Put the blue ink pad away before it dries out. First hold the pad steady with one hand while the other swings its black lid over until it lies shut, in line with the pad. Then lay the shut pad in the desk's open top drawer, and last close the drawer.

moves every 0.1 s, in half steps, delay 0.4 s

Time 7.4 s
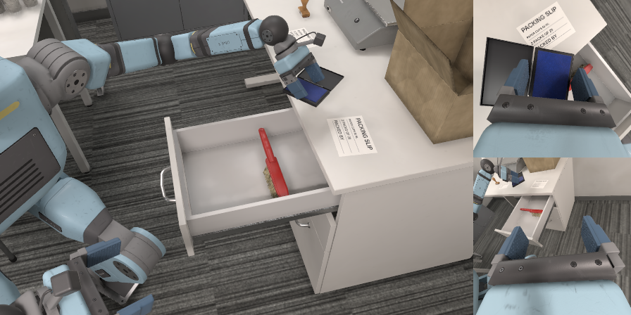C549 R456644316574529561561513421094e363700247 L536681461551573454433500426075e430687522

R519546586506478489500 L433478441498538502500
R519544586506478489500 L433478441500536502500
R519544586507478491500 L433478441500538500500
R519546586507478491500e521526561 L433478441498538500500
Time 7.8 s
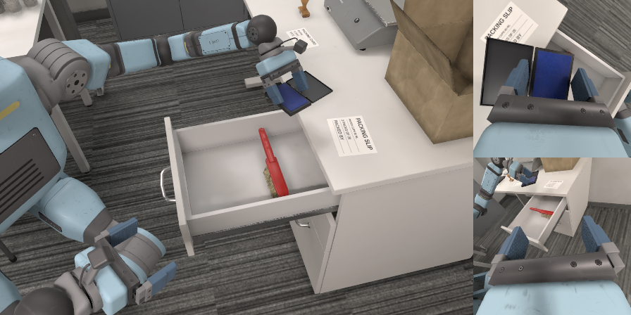C549 R460652333565521573573512432094e367708258 L522676447537573442415501447075e430687522

R519546586507478491500e520526566 L433478441498536500500
R519544584507478491500e522522567 L433478443500536500500
R519544584507478491500e520518570 L433478443500538500500
R519544584505478491497e521514572 L433478443498538502500
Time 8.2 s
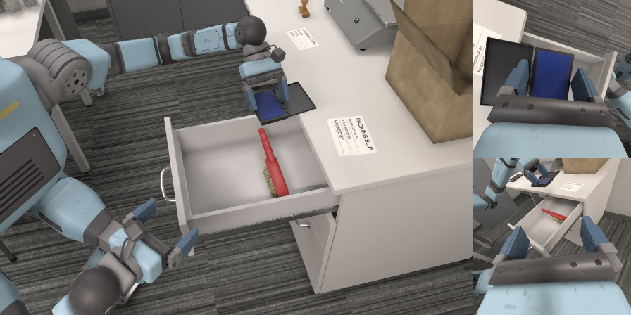C549 R464663353553513584584508446091e371714271 L507672434519573434404500472075e432685522

R517542584505480491500 L434478445498538502500
R518536578505482493500 L437480444500534500500
R516526570503488495500 L446490444500528500500
R515512562501494496500 L458504446498520500500
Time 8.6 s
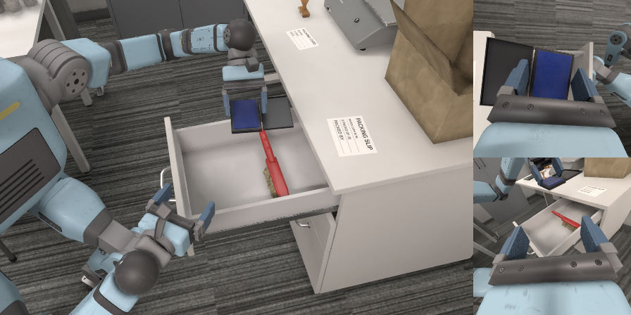C549 R469673372538505592592504462091e376718286 L492667422500573432400500500075e438679522

R515504560 L473514452498510500500
R516500558500498500500 L485518462
R514498548 L494512479
R510498537 L501504494
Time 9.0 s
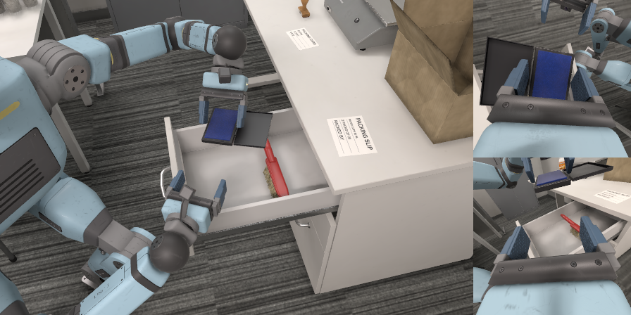C549 R472679388527500596596500473088e380718300 L480665409484573434403499523075e445667522

R506500521
R502500510
L500500500
hold
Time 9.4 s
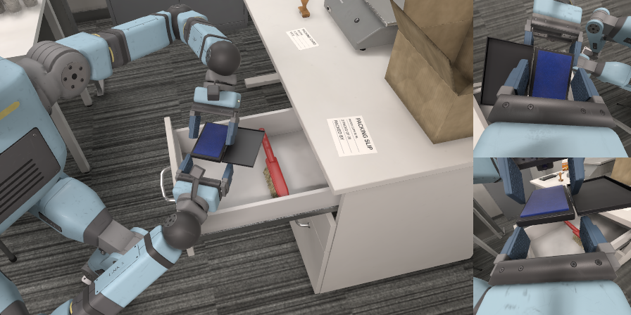C549 R476679400526500597597500474088e385716307 L477668403482573434403499526075e447662522

hold
R500494498
R500486500
R498484500500502500500
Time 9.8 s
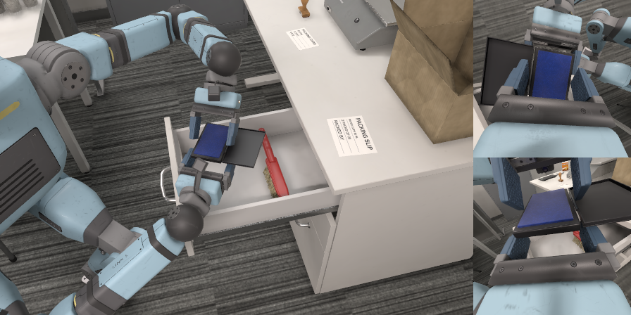C549 R476679402526500597597500474088e385716308 L477668403482573434403499526075e447662522

R498486500
R500492500
R500496500
hold
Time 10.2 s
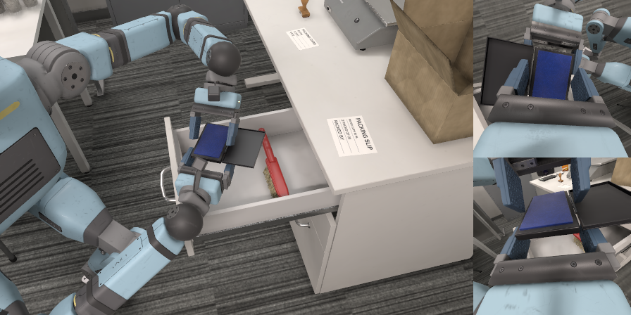C549 R476677402527500596596500473088e386715307 L477668403482573434403499526075e447662522

R500498500500500500474
hold
hold
hold
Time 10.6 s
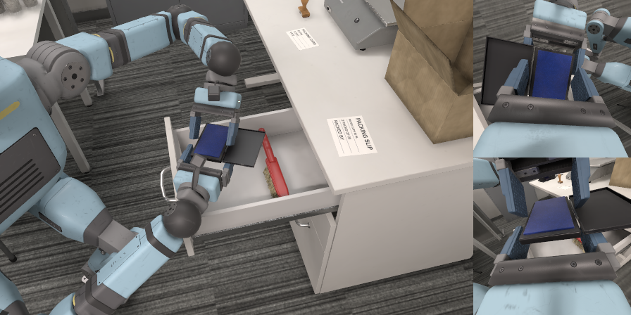C549 R476676402527500596596500473088e386714307 L477668403482573434403500526075e447662522

hold
hold
L500500500500500500512
hold
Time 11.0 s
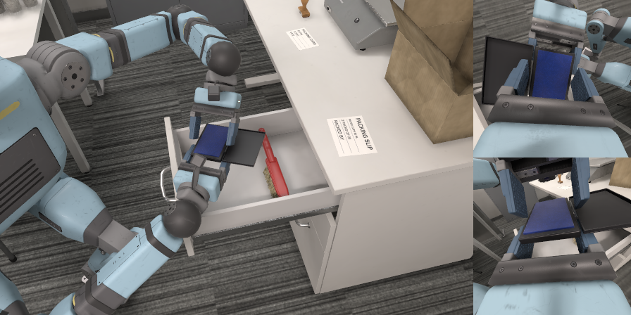C549 R476676402527500596596500473072e386714307 L477668403482573434403500526075e447662522

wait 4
L510482510494502501500
L524468524488502502500
L548480542
L568498551498500500460
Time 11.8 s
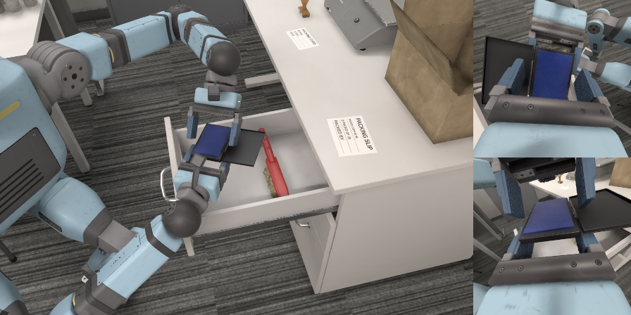C549 R476676402527500596596500473072e386714307 L477668403482573434403500526087e447662522

L574508552500500500460
L572518550500500500460e496504501
L563538538500500500460
L553554523502500500460
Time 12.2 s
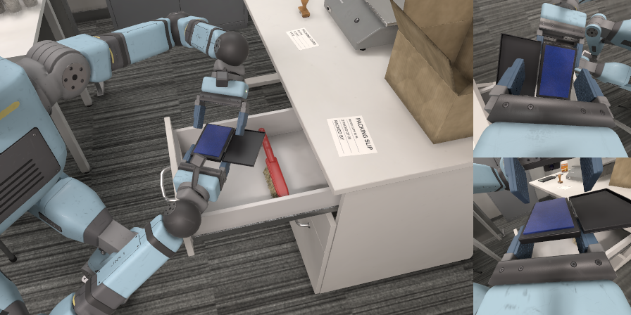C549 R476676402527500596596500473072e386714307 L485663410481569430404500526087e445669521

L542562509502500500460
L530562495500500498460
L511554472
L496536454500500500460
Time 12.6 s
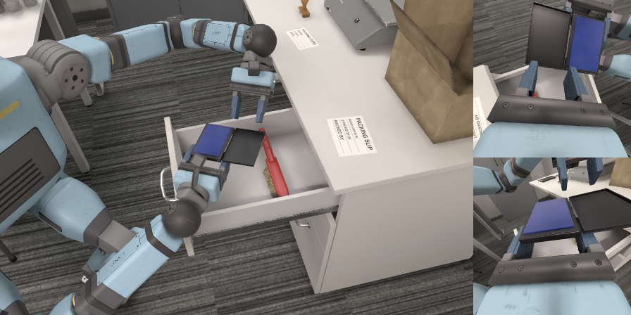C549 R476676402527500596596500473072e386714307 L499669419480568430404500527047e444671521

L493496463500498500480
L499460484
L496438501
L487432508
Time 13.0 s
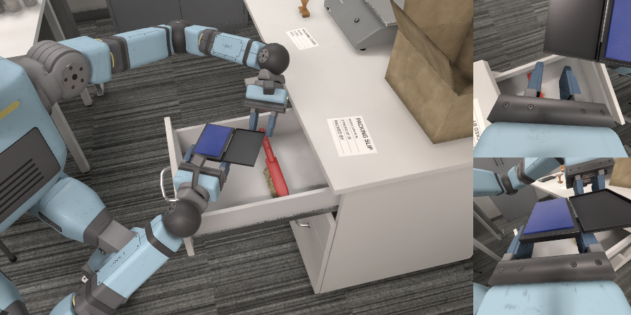C549 R476676402527500596596500473072e386714307 L504682416481568430404500527009e447674518

L468438514
L452448516
L442458514
L442466504
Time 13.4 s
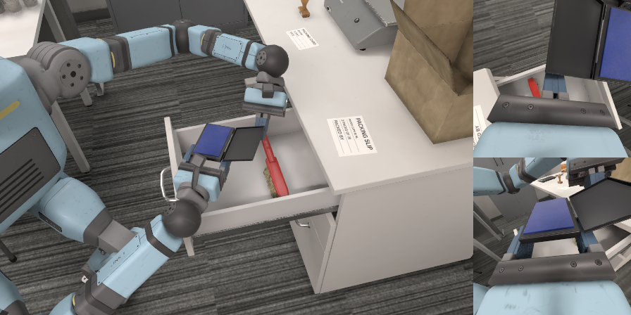C549 R476676402527500596596500473072e386714307 L503673413481569430403500526000e449669518

L459470473
L474470446
R500500498 L469478438e529416501
L456492445e521442494
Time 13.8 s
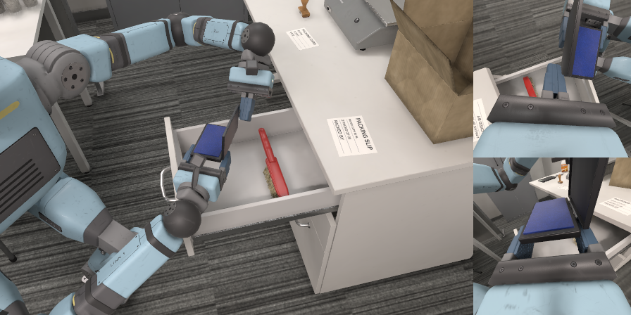C549 R476676402527500596596500473072e386714307 L492662416482569430403501526000e445670521

L449506452
L448518456
L454528471
L465532488
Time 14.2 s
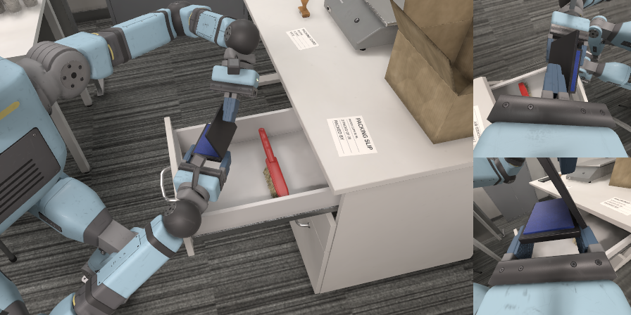C549 R476676402527500596596500473072e386714307 L484657405481569430403500526000e450655522

L477528498e488482512
L490520500e493488505
L496518501e494506503
L496518501e497518496
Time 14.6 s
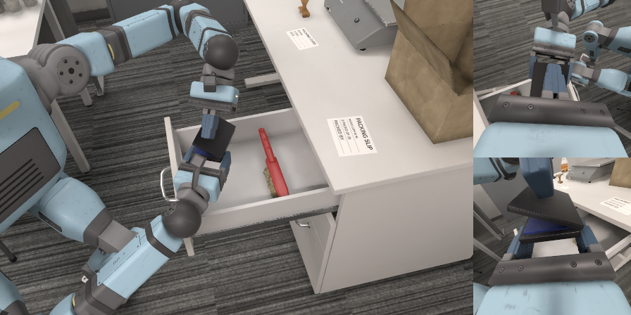C549 R476676402527500596596500473072e386714307 L474661397481569430403500526000e450655521

L496514501e498516498
Le498508500
R500492500
hold
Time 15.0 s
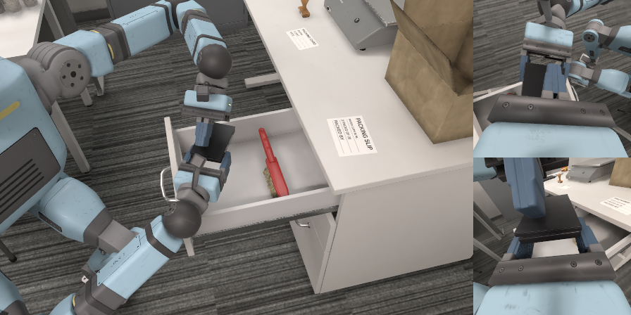C549 R476677402527501596596500473072e386715307 L471665397482568429403501526000e449655522

L498504500
L501490504
L505476507502500502540
L510472512500500502540
L513478516500500500540
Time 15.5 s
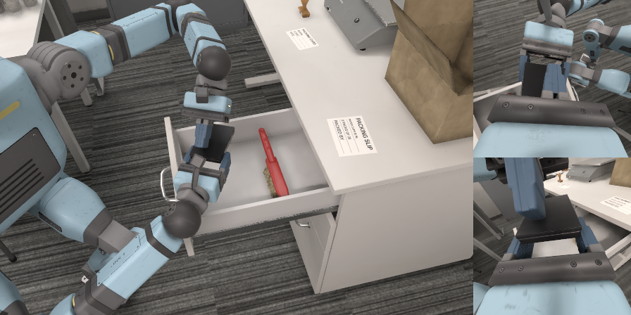C549 R476677402527501596596500473072e386715307 L471666397482568429403501526000e448656523

L516490520500500500540
L518496519500500500540
L515506518500500500540
L513512516500500500522
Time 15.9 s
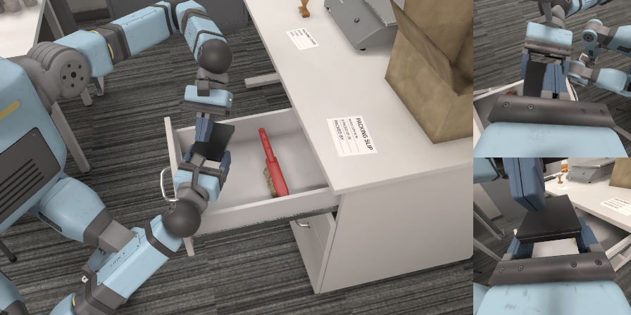C549 R476675402527500596596500473072e386714307 L473661399481568430403500526021e448655523

L508520509
L502528502
L500528500
L500526500
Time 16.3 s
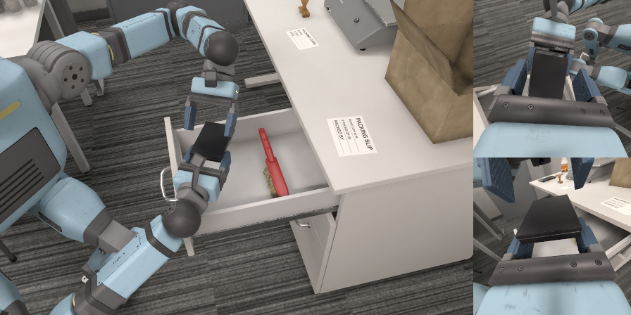C549 R476676402527500596596500473072e386714307 L476661403481568430403500526092e446663523

L500516498
hold
hold
L500500502500500500475
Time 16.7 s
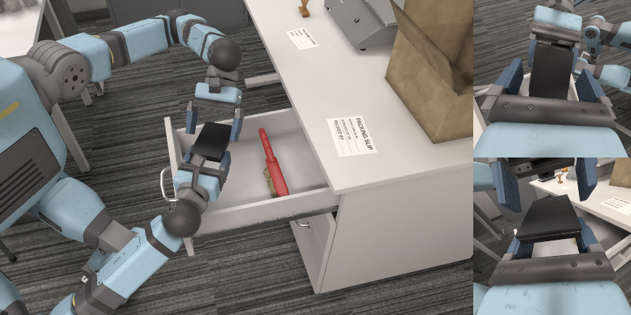C549 R476676402527500596596500473072e386714307 L477667404481568430403500526092e445667522

hold
L500500500
hold
hold
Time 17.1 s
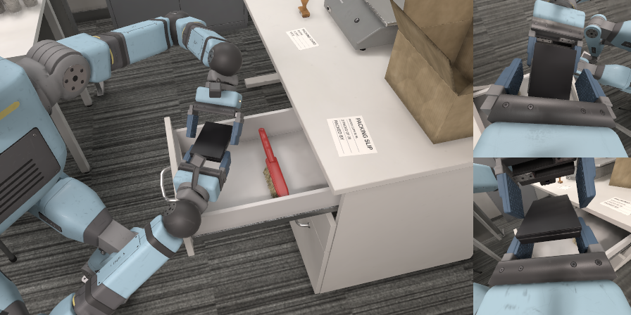C549 R476676402527500596596500473072e386714307 L477668404481568430403500526092e444668522

hold
hold
L500500500500500500490
hold
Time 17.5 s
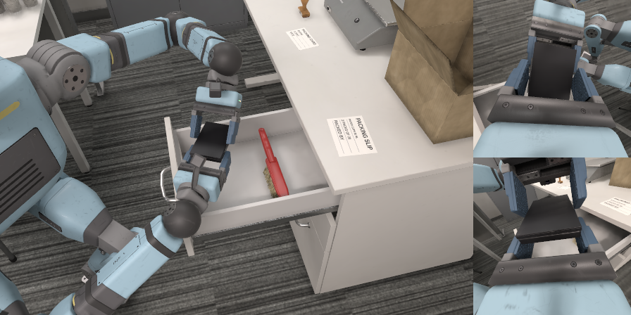C549 R476676402527500596596500473072e386714307 L477668404481568430403500526074e444668522

hold
hold
hold
R500500500500500500518
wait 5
R494504477e488510490 L500482500500502500500
R485508450 L498468502500504500500
R480512430 L495478505502512500500
R476512423498498500500 L493498509502522500500
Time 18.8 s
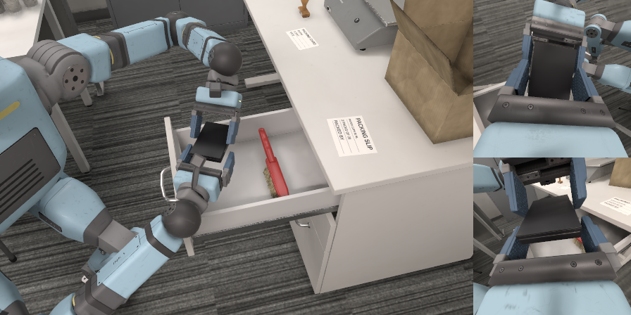C549 R476676402527500596596500473090e386714307 L477668404481568430403500526074e444668522

R472516420490496502500 L494510513500528498500
R468518418482492503500 L491512518502532498500
R461520415476490504500 L489514518502534500500
R456522412471488507500e479480414 L491514518502534500500
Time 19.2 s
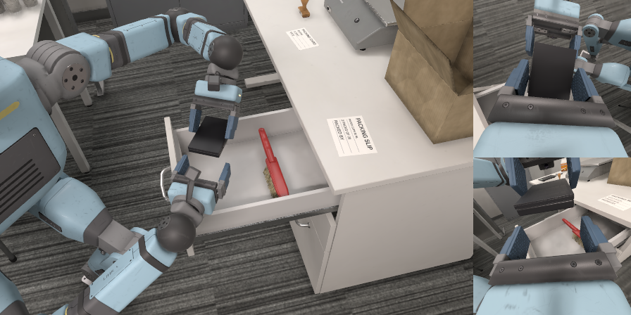C549 R472678391527500596596500473090e380718298 L476664405476569432405500533074e446664522

R457524414469488507500 L491514518502534498500
R460520420470488505500 L491514518504534497500
R466516435478490504500 L491516518504534499500
R476510455484492503500 L491516520502534500500
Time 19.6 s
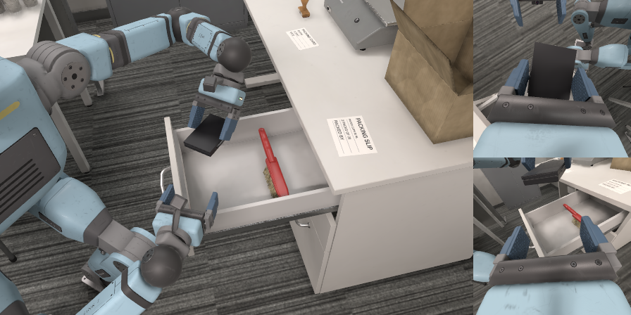C549 R464682372521515597598499479090e375716279 L474667409461570440416501555074e448664521

R488506478 L493516519502534498500
R497502494496498501500 L493520519502534498500
L493538517502532500500
L493558516502528500500
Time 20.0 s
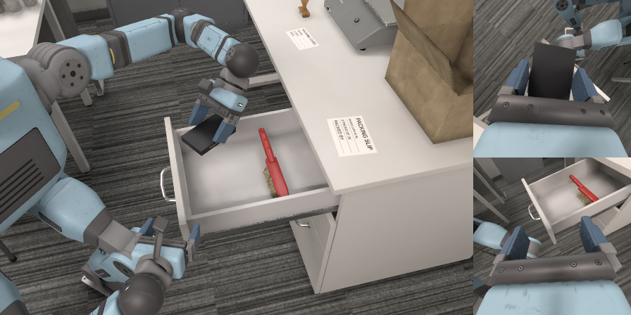C549 R456686356513534593599500486090e371711266 L472670413448571453433500575074e451665519

L496572511502520498500
R500500500 L497580507502510498500
L498582502
L500582500e486518502
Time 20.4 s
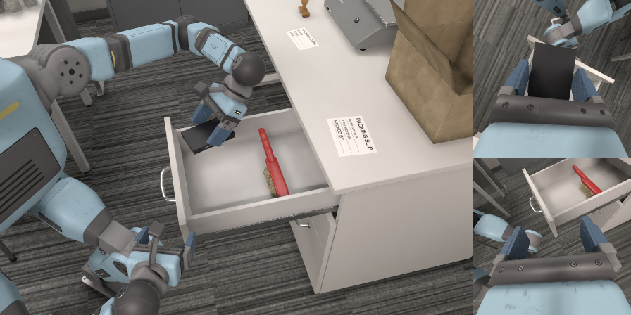C549 R455686354512537592599500488090e371710265 L471677417438572468454500589074e452671516

L502580500500500500500
L502576500
L500562500
L500544500
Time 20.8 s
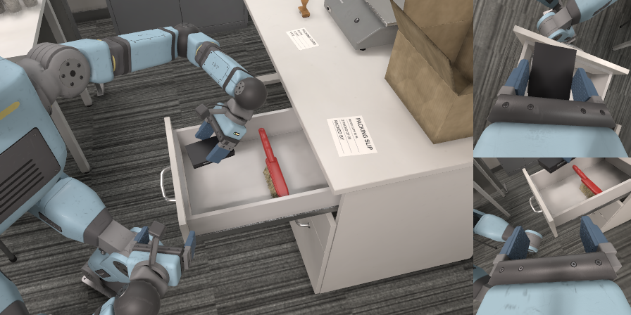C549 R455686354512537592599500488090e371710265 L470695418437573473461500592074e449676516

L500524500
L500510500
hold
hold
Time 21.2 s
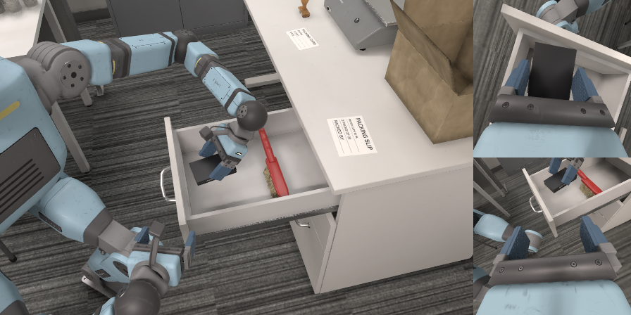C549 R455686355512537592599500488090e371710265 L470710418437573473461500592074e447681515

hold
L500522500
L500546500
L500566500
L500578500
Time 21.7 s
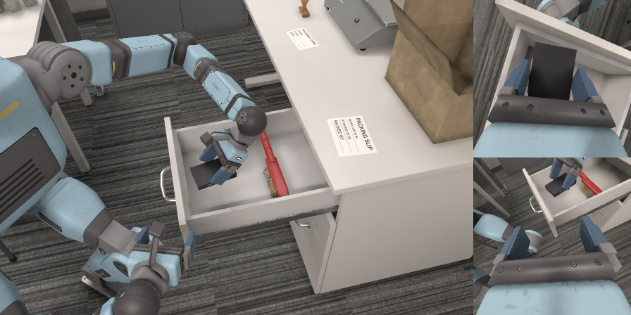C549 R455686354512537592599500488090e371710265 L470712418437573473461500592074e446681515

L500584500
L500580500
L500572500
L502560500
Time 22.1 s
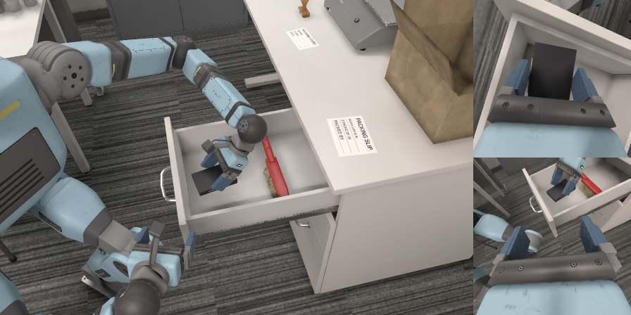C549 R455686354512537592599500488090e371710265 L470724418437573473461500592074e444687514

L500542500
L500528500
L500520500
L500516498500500500516
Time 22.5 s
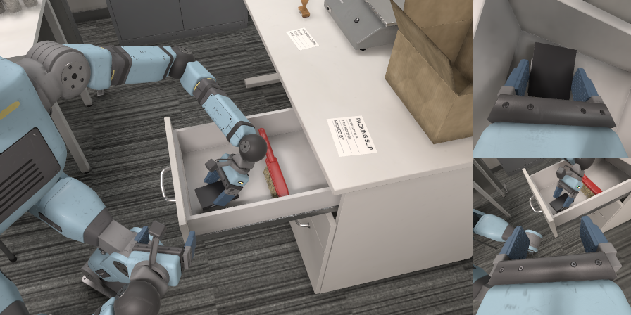C549 R455686354512537592599500488090e371710265 L470741418437573473461500592074e442694511

L500510500
hold
hold
hold
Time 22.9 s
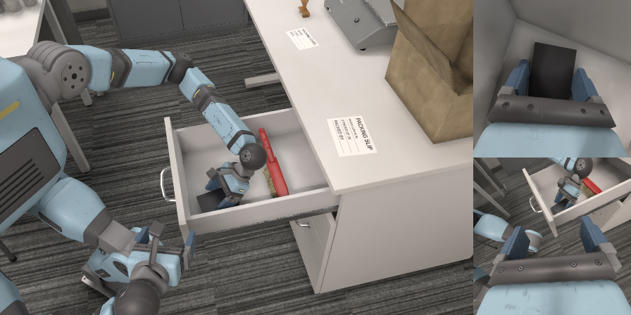C549 R455686354512537592599500488090e371710265 L470747418437573473461500592074e441696510

hold
L500476500
L500452500
L500434500
L500424500500500500460e508472513
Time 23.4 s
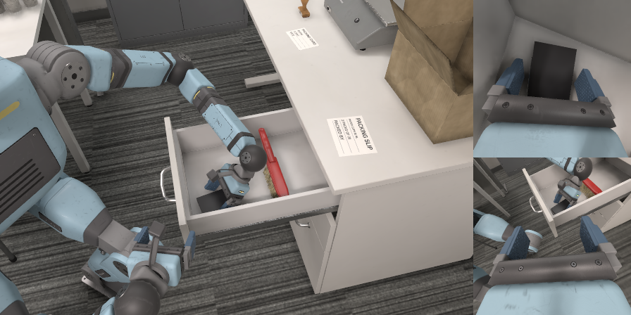C549 R455686354512537592599500488090e371710265 L470748418437573473461500592090e441696510

L500412498500500500460
L497406494502500498460
L485410484503502491500
L473424472505506483460
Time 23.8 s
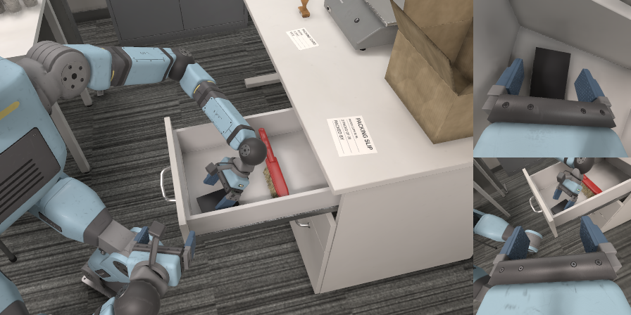C549 R455686354512537592599500488090e371710265 L470737418437573473460500592090e443690512

L463454462508508476460
L456484455509508472460
L453500451509508470460
L455504449509508468479
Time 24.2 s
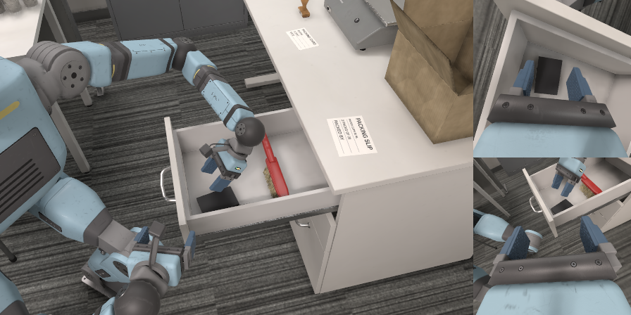C549 R455686354512537592599500488090e371710265 L468717415441577475462500592050e447683514

L455504449509508468500
L455504451509508468500e528538440
L455504451511510468500e544520436
L455502451511510470500e555506430
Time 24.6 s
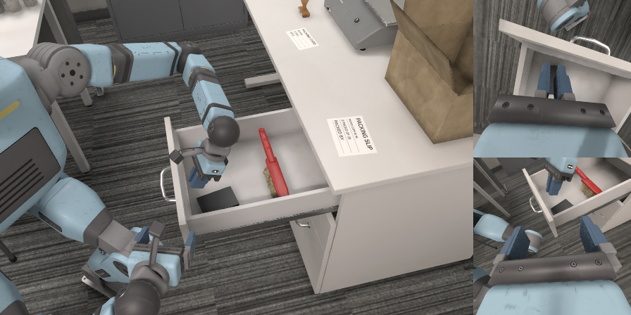C549 R455686355511537592599500488090e371710265 L458713405458590485468501595000e451689506

L455502451509508470500e554502424
L460508456507508472500e547502423
L476528470505506481500e532498450
L491548483504502489500e509504480
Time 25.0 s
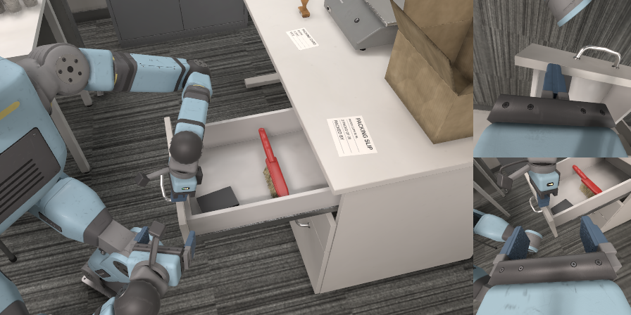C549 R455686354512537592599500488090e371710265 L448714394481598494475501597000e460695491

L501548494501500496500e492510501
L504538499
L504524501
L502512502
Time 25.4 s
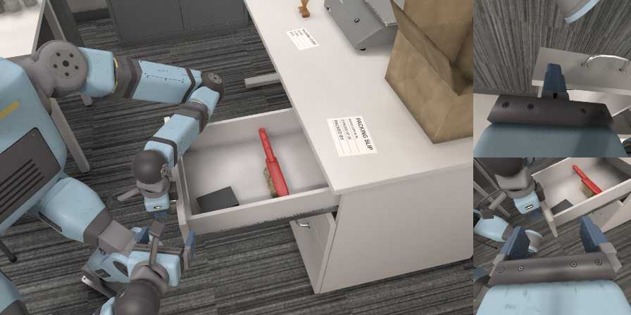C549 R455686354511537592599500488090e371710265 L441719386499600500480500598000e467695480

hold
hold
hold
L509500503
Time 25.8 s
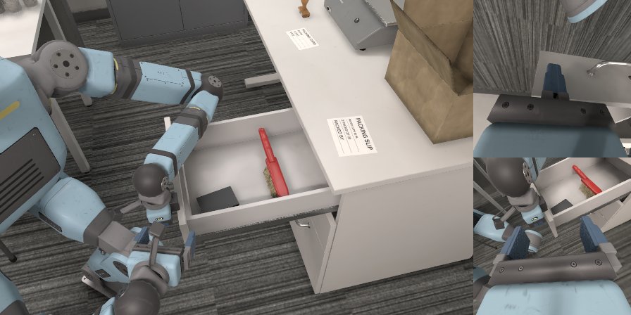C549 R455686354512537592599500488090e371710265 L442726386500600500480500598000e466696481

L517500505500502498500
L521498504
L523498504502500498500
L530500507504500497500
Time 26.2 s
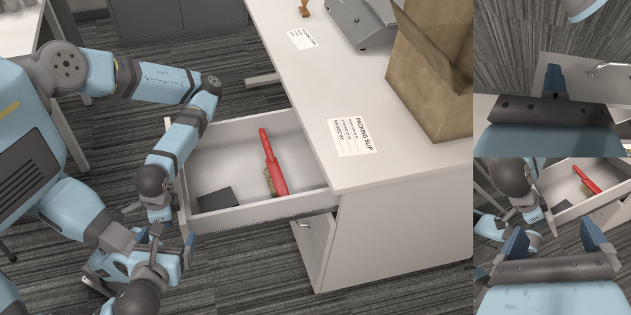C549 R455686354512537592599500488090e371710265 L443726386500600500480500598000e466696482

L544500511505502493500
L566500515506504489500
L582498518507504484500
L599500521509506482500
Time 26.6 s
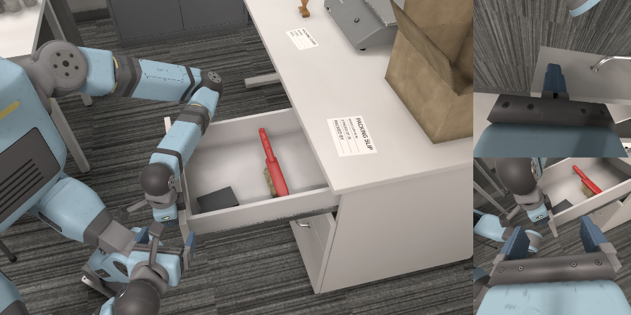C549 R455686354512537592599499488090e371710265 L447726387501600501481499598000e466694483

L610502524510506478500
L614506525510506476500
L614508523508508476500
L614510523508506478500
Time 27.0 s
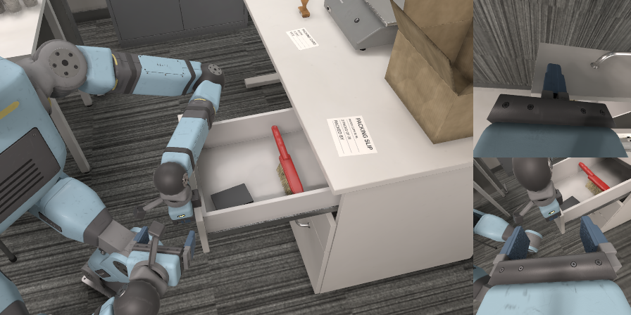C549 R455686354512537592599500488090e371710265 L461726390510599506484496599000e468688487

L614510523508506478500
L614512525508508476500
L614514525508508476500
L614516525508506478500
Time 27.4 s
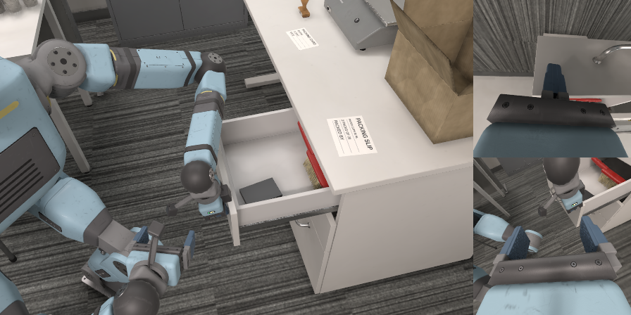C549 R455686354512537592599499488090e371710265 L483727395526596512488491599000e469682490

L612516525508506478500
L612516525506506479500
L612518525507506481500
L610520526507508481500
